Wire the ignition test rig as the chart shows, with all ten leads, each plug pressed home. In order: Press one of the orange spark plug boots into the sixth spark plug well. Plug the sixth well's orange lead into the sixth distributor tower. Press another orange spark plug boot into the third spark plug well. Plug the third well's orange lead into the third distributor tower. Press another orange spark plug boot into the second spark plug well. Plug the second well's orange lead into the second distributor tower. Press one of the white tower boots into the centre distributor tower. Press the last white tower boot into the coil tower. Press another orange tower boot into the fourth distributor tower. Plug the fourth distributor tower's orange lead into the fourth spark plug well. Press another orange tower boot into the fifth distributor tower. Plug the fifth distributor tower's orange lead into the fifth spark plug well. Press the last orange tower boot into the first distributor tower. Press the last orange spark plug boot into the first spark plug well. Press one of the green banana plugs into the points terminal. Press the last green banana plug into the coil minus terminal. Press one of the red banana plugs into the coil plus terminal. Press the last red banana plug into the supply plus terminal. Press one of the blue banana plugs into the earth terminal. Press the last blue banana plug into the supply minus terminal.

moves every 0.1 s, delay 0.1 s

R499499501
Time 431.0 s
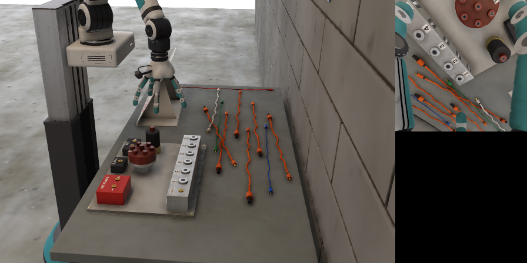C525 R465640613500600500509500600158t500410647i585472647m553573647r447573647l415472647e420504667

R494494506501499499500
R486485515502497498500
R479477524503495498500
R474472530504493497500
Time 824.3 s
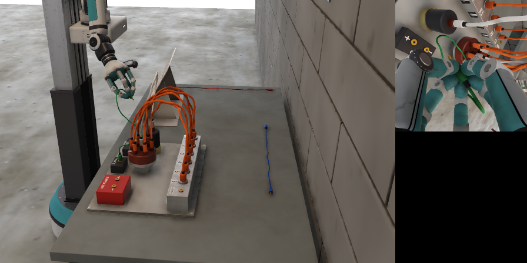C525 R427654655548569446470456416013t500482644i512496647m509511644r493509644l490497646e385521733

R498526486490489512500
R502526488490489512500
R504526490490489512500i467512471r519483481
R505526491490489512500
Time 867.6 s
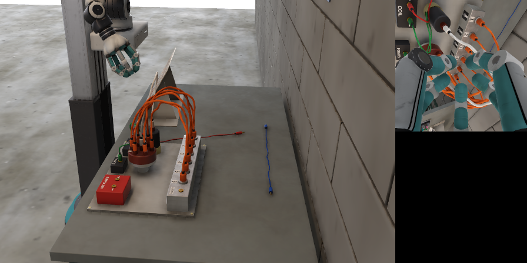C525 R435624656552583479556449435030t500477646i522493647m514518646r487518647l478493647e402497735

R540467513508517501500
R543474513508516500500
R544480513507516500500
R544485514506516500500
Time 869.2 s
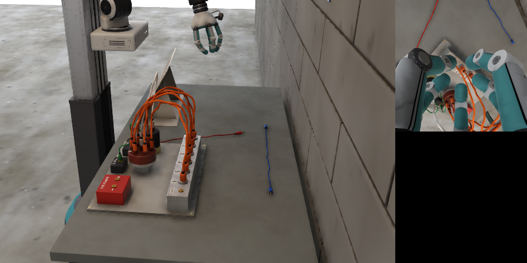C525 R512613681524595478474485405030t500477646i522493647m514518646r487518647l478493647e425498746

R539531512507517500500
R535536511507517500500
R529542509507517500500
R523546507507517500500
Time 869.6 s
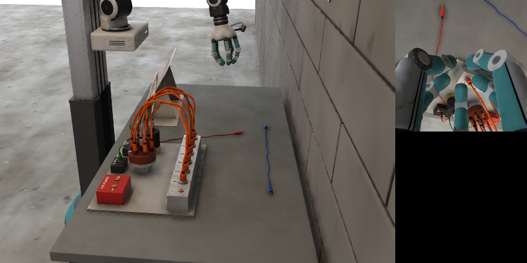C525 R529627687517597484450494413030t500477646i522493647m514518646r487518647l478493647e443507739

R517549505507517499500
R512550504507517499500
R509551503507517500500
R509551503507517500500
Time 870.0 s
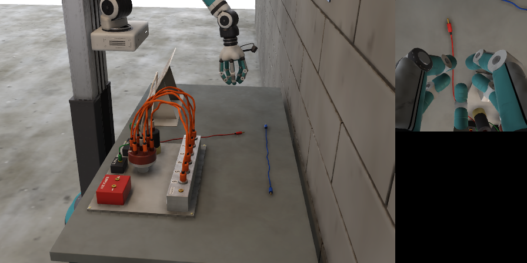C525 R537652689512599491427503431030t500477646i522493647m514518646r487518647l478493647e461523731

R509552503507517500500
R508552503507517500500
R507552502507517500500
R506551502507516500500
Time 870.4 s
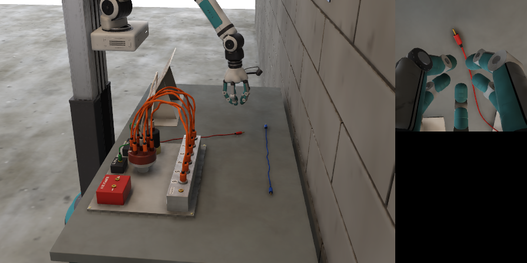C525 R541675691510600499412508453030t500477646i522493647m514518646r487518647l478493647e471540725

R504547502505512500500
R502540501503508500500
R500523501
R499507500
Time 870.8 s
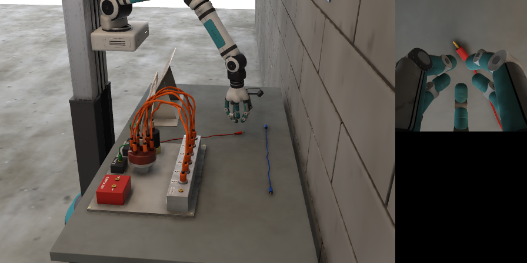C525 R542692691509600503407509465030t500477646i522493647m514518646r487518647l478493647e476554722

R500499500500500499500
hold
hold
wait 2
R498498500
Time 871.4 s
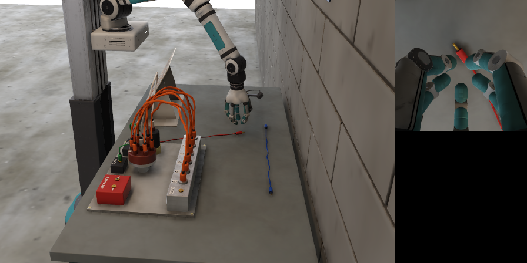C525 R543692691510599503407510465030t500477646i522493647m514518646r487518647l478493647e476554722

hold
hold
R499499500
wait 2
R500513500
R501527500500499500500
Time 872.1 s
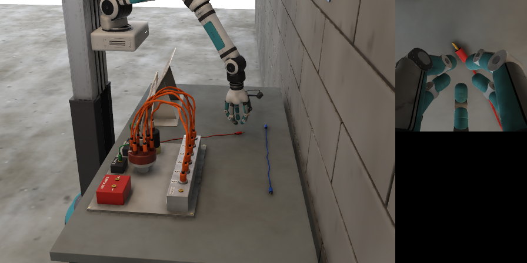C525 R542692691510599503407510465030t500477646i522493647m514518646r487518647l478493647e477556721

R500530501
R500522501
R500514501500500500500
R499510501
